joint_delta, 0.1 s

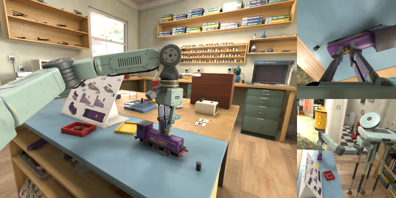R joints -43 105 78 103 73 98 139, 696 -92 88, 0 0 -100, 38 92 0, 15. Torso joints 536. Base. Camera 258 -315 294, 80 56 -20, 57 -82 2

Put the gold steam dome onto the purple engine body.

R500500500500500500500510
